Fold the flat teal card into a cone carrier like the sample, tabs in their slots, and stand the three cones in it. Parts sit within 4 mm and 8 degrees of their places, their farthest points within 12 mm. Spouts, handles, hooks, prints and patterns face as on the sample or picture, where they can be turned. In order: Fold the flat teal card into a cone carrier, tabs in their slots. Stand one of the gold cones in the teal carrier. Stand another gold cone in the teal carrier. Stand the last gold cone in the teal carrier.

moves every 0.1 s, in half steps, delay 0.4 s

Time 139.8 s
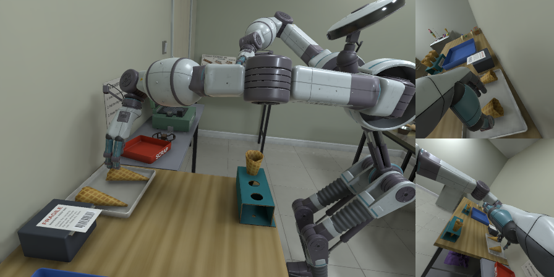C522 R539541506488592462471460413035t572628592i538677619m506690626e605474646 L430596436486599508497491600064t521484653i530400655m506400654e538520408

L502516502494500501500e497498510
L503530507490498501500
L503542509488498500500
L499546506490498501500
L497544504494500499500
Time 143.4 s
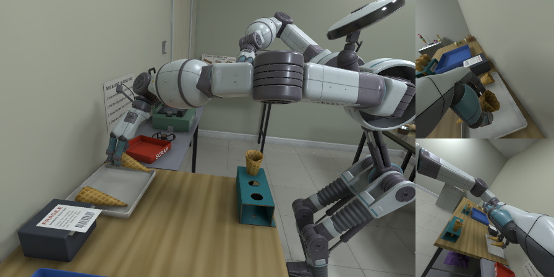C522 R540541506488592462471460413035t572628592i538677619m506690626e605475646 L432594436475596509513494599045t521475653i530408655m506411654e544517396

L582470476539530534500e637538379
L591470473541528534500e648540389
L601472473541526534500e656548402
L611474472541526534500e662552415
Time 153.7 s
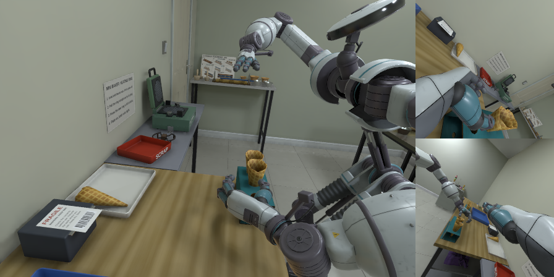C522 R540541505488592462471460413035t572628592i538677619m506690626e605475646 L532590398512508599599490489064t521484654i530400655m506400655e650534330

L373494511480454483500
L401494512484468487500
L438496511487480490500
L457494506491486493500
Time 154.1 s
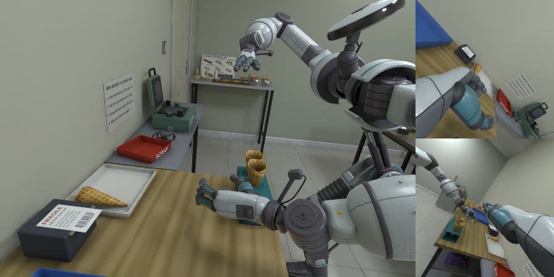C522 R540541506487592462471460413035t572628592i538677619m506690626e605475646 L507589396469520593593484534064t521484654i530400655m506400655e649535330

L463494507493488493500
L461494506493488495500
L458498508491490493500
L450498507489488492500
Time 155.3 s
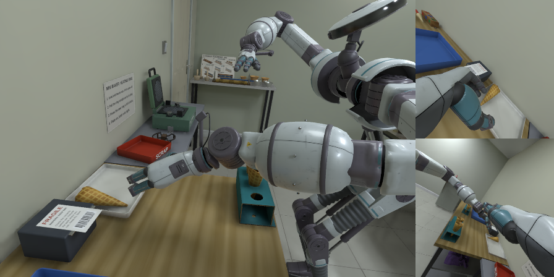C522 R540541506487592462471460413035t572628592i538677619m506690626e605474646 L457589401445562556561483578064t521484654i530400655m506400655e600536341

L434510521458462471500e365486630
L442512520459460474500e376490639
L455520516465458477500e392502640
L462516512470460481500e411502636
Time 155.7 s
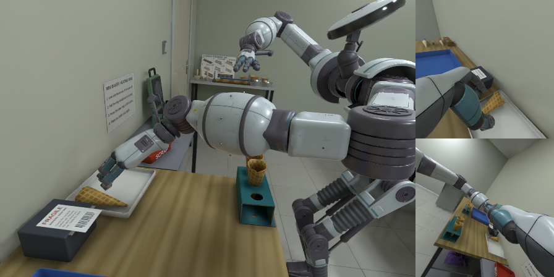C522 R540541506487592463471460413035t572628592i538677619m506690626e605474645 L437591405452585522538497592064t521484654i530400655m506400655e569533362

L475518506478468487500e435502612
L485518504485478492500e458504581
L494512499
L498504500496496499500
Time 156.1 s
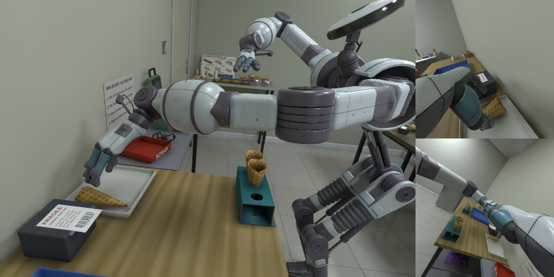C522 R539541506487592462471460413035t572628592i538677619m506690626e605474646 L428594407465593491516515598064t521484654i530400655m506400655e551532382

hold
hold
hold
L493514495
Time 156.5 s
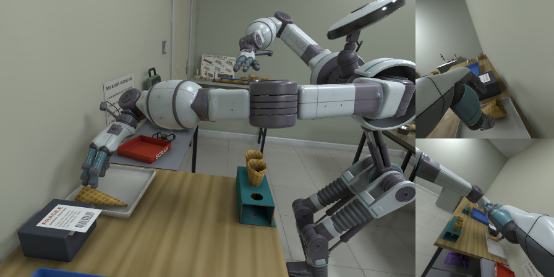C522 R539541506488592462471460413035t572628592i538677619m506690626e605474646 L424597407475594476501525597064t521484654i530400655m506400655e542532399

L489528490
L486540488
L486540488500502502500
L487538490
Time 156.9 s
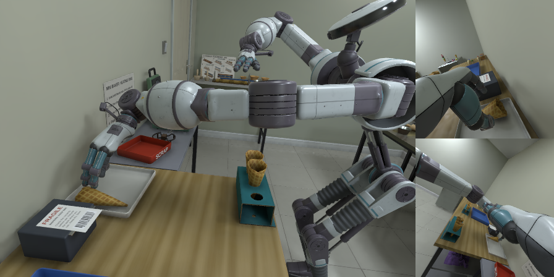C522 R540541506488592462471460413035t572628592i538677619m506690626e605474646 L425597407475594475500526597064t521484654i530400655m506400655e541532400

L491532491
L493526493
L495522493
L496512497
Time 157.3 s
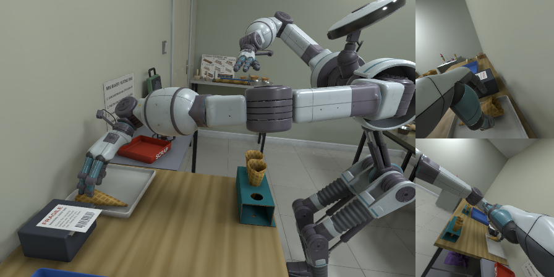C522 R540541506487592462471460413035t572628592i538677619m506690626e605474646 L422604405475594475501526597064t521484654i530400655m506400655e540537402

hold
hold
L500500500
Lt500498500i500502500m500502500
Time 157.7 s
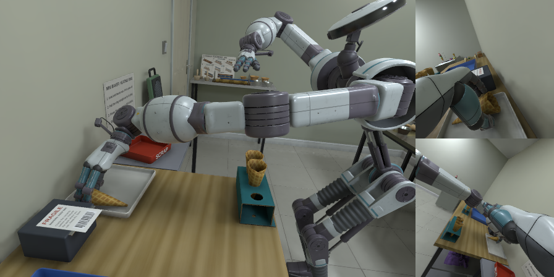C522 R540541506487592462471460413035t572628592i538677619m506690626e605474646 L420610403474593476501526597064t521484654i530400655m506400655e540541404

Lt500494500i500505500m500505500
Lt500491500i500508500m500508500
Lt500489500i500510500m500510500
Lt500490500i500511500m500510500
Lt500498499i500502500m500501500
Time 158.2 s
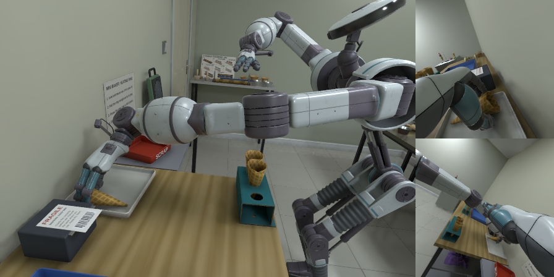C522 R540541506488592462471460413035t572628592i538677619m506690626e605474646 L420611403474593476501526597062t521483654i530401655m506401655e540541404

Lt501498499i500502499
Lt501493499i500505499m500501500
Lm500503499
hold
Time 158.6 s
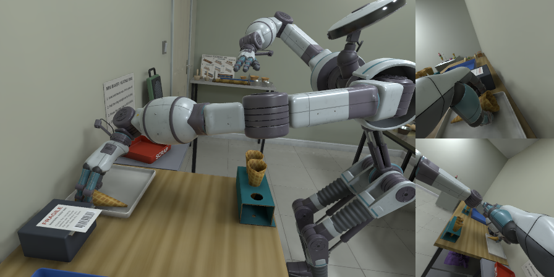C522 R540541506488592462471460413035t572628592i538677619m506690626e605474646 L420610403474593475501526597044t521475654i530409655m506412655e540541404

Li500506499
Lm500501500
hold
hold
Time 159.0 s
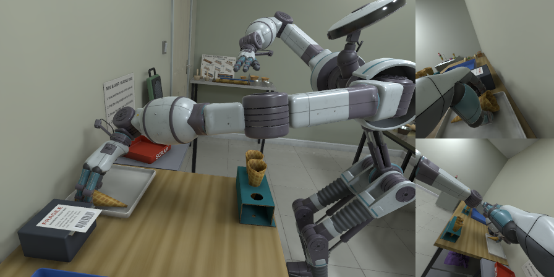C522 R540541506488592462471460413035t572628592i538677619m506690626e605474646 L420611403474593476501526597043t521474654i530409655m506412654e540541404

L500482500e498486498
L500460500e503472492
L504436499504506503500e513460466
L511428496507516507500e528456433
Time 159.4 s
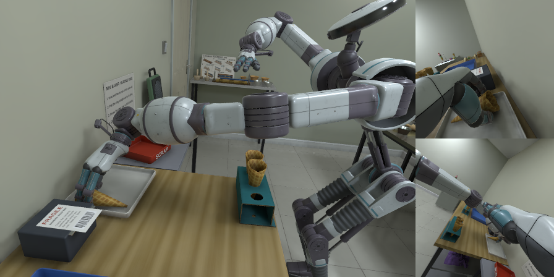C522 R540541506488592462471460413035t572628592i538677619m506690626e605474646 L420611403474593476501526597043t521474654i530409655m506412654e540541404

L524436491512530514500e557458389
L536448489519542521500
L551460485527546524500
L559464487530544527500
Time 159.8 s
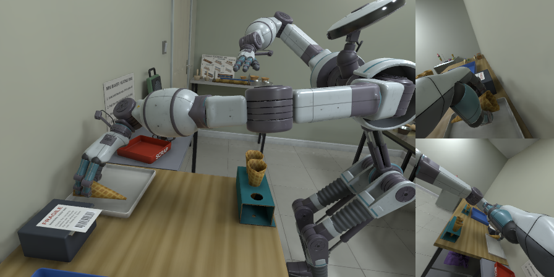C522 R539541506488592462471460413035t572628592i538677619m506690626e605474646 L420601403472593478504524597043t521474654i530409655m506412654e541536401

L571464488532542529500
L582464490534542529500e642506374
L599462486536540530500e657506382
L611460486538538532500e670512394
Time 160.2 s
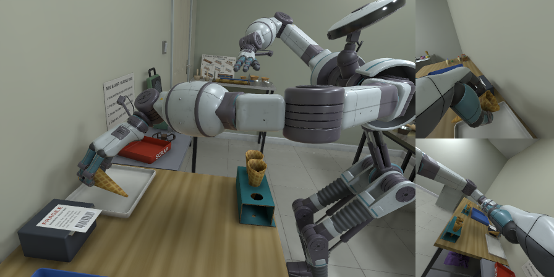C522 R540541505488592462471460413035t572628592i538677619m506690626e605475646 L429590402453588505531512594043t521474654i530410655m506412654e562530368

L623462486538536530500e675516409
L630466485536536528500e673510427
L633470488534534527500
L635470490535532525500
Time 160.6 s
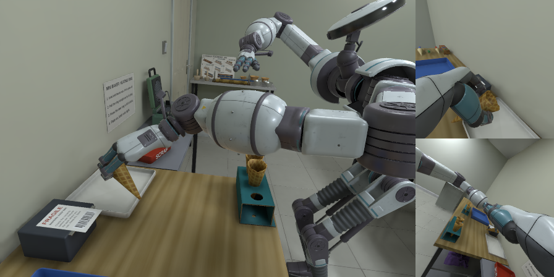C522 R540541506488592462471460413035t572628592i538677619m506690626e605475646 L448581401441571538555500583043t521474654i530410655m506412654e593532344

L635474490533530523500
L635476488529530521500
L637480490528530518500
L635482490528532518500
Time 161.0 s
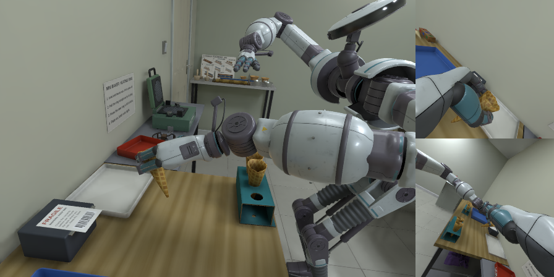C522 R540541506488592462471460413035t572628592i538677619m506690626e605475646 L475573400442547566573495568043t521474654i530410655m506412654e628533332

L635486492528534518500
L633490490528536516500
L629496491528542514500
L617500491526548514500e541478508
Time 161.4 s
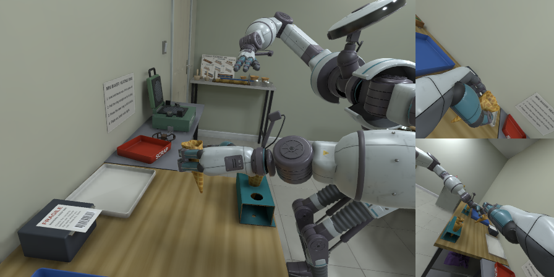C522 R540541506488592462471460413035t572628592i538677619m506690626e605475646 L500568399450528582584494553043t521474654i530410655m506412654e650532330

L592506494523548511500
L566512494519546509500
L539516496514538504500
L523518497510526501500
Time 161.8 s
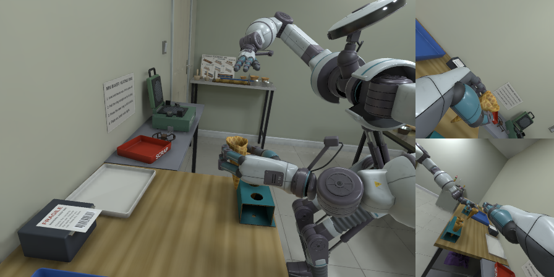C522 R540541506488592462471460413035t572628592i538677619m506690626e605475646 L527565398472506596596497529043t521474654i530410655m506412654e672530332

L510512498504514501500
hold
hold
hold
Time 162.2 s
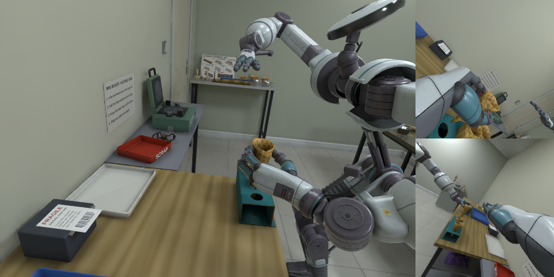C522 R539541506488592462471460413035t572628592i538677619m506690626e605475646 L541567397501493600600500500043t521474654i530410655m506412654e670528331

hold
hold
hold
hold
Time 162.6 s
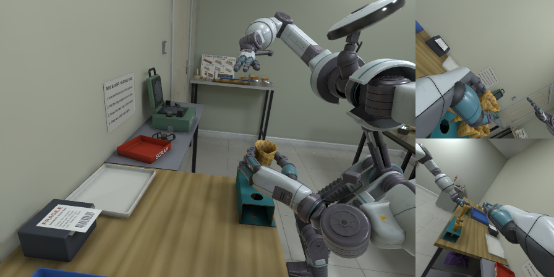C522 R540541506487592462471460413035t572628592i538677619m506690626e605475646 L542567397503493600600501497043t521474654i530410655m506412654e669528331

L500516500502500498500t502494499i499505499
L500532500
L500550500502500498500
L500556500502500498500
L500558502e474516496
L500552500500500498500
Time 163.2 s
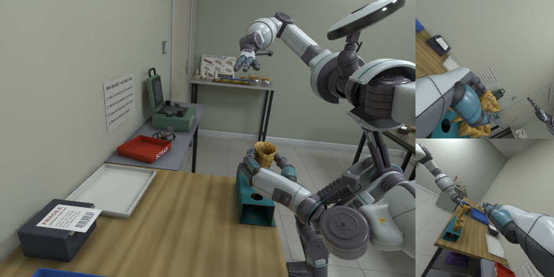C522 R540541506487592462471460413035t572628592i538677619m506690626e605475646 L542569397503492600600500497043t522474654i530409655m506412654e668529331

L500542502
L500536500
L500526500
L500516500
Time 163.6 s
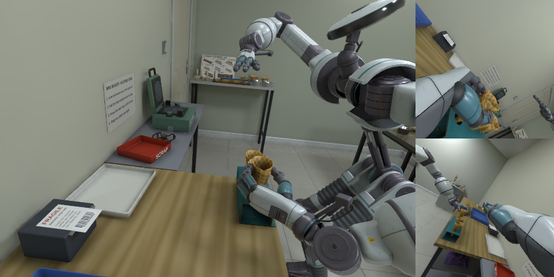C522 R540541506487592462471460413035t572628592i538677619m506690626e605475646 L542582397503491600600499497043t522474654i530409655m506412654e662531330

L500512500
L500510500
L500508500
hold
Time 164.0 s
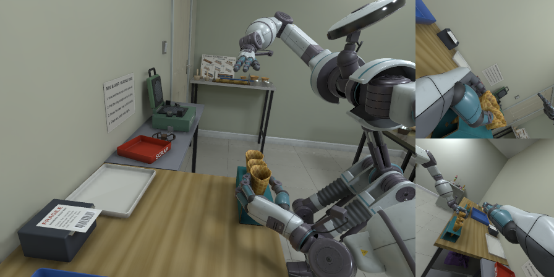C522 R540541506488592462471460413035t572628592i538677619m506690626e605475646 L542587397503491600600499497043t522474654i530409655m506412654e659532330

hold
hold
hold
L500502500
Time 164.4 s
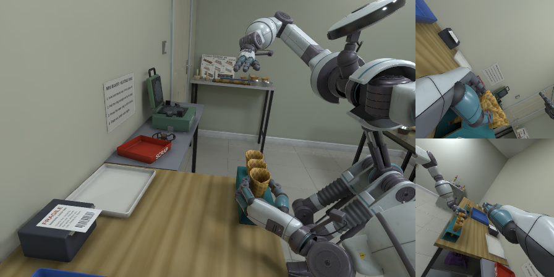C522 R540541506488592462471460413035t572628592i538677619m506690626e605475646 L542589397503491600600498497043t522474654i530409655m506412654e657532330

L500504500498500502500t500494499
L500506500
L500506500
hold
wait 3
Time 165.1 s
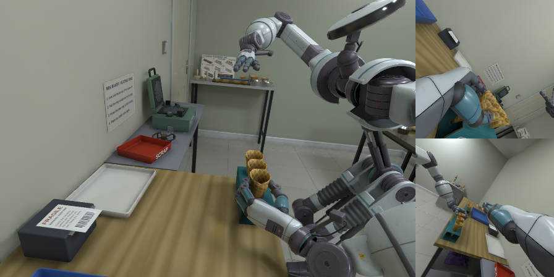C522 R540541506488592462471460413035t572628592i538677619m506690626e605475646 L542590397503492600600499497043t521474653i530409655m506412654e657532330

Lt500495499i500504499
Lt500498500i500501500
Lt500501500i500499500m500499500
hold
Lt500501500i500499500m500499500
Li500499500m500498500
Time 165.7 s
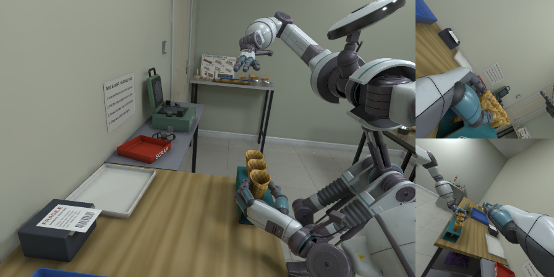C522 R540541506488592462471460413035t572628592i538677619m506690626e605475646 L542591397503492600600499497043t521474653i530409654m506412654e656532330

Lt501503500i500497500m500496500
Lt501506500i500494500m500492500
Lt500509500i500491500m500490500
Lt500509500i500491500m500490500
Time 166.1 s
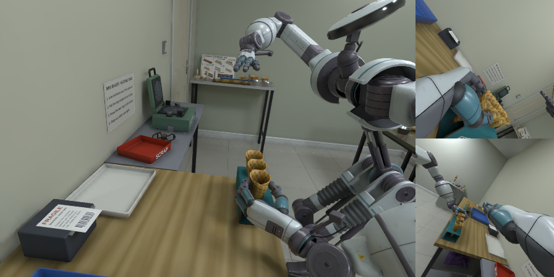C522 R540541506488592462471460413035t572628592i538677619m506690626e605475646 L542591397503492600600499497046t521476654i530407655m506411654e656532330

Li500495500
hold
hold
hold
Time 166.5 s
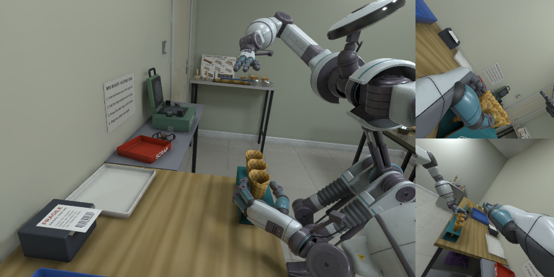C522 R540541506488592462471460413035t572628592i538677619m506690626e605475646 L542591397503492600600499497065t521484654i530398655m506400654e656532330

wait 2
L498500498
L498498486
L500498470
L501496454
L498492443
L497476437e516498500
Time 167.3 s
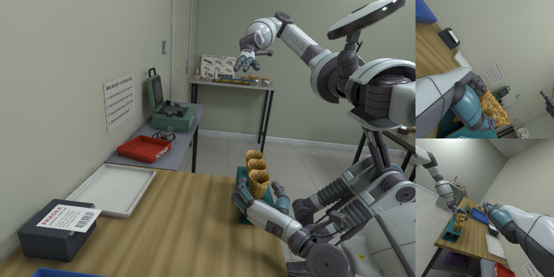C522 R540541506488592462471460413035t572628592i538677619m506690626e605475646 L542590397503492600600499497070t521487654i530397655m506397654e656532330

L498458433e526498502
L499446437
L500446447
L500456462
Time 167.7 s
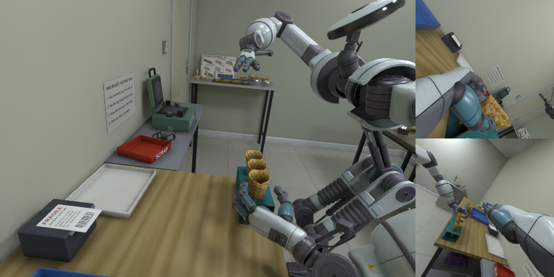C522 R540541506487592462471460413035t572628592i538677619m506690626e605475646 L542589388503492600600499497070t521487654i530397655m506397654e657532330

L500470474
L498486488
hold
hold
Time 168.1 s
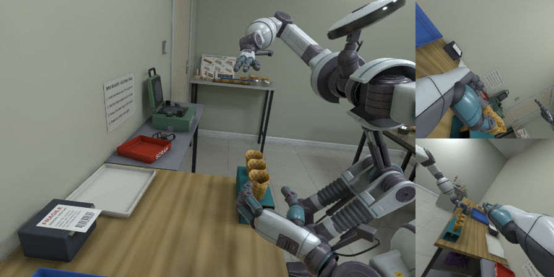C522 R540541506488592462471460413035t572628592i538677619m506690626e605475646 L541578375503492600600499497070t521487654i530397655m506397654e663530330

hold
hold
hold
hold
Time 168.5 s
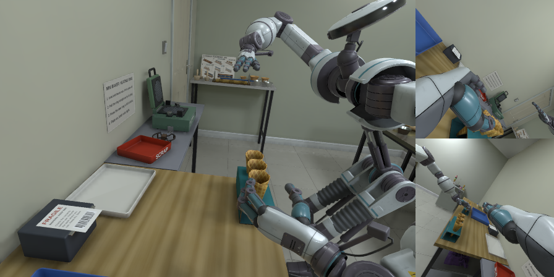C522 R540541506488592462471460413035t572628592i538677619m506690626e605474646 L541576372503492600600499497070t521487654i530397655m506397654e664530330

hold
hold
hold
hold
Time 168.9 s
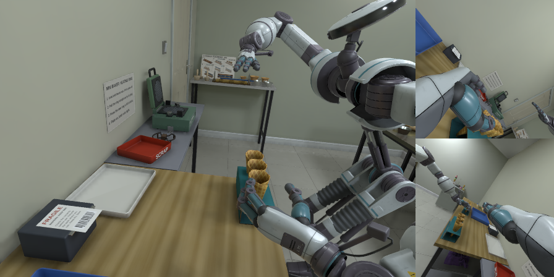C522 R540541506488592462471460413035t572628592i538677619m506690626e605474646 L541576372503492600600499497070t521487654i530397655m506397654e664530330

hold
hold
hold
hold
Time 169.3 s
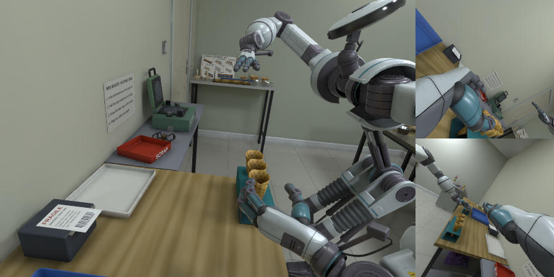C522 R540541506488592462471460413035t572628592i538677619m506690626e605474646 L541576372503492600600499497070t521487654i530397655m506397654e663530330

done
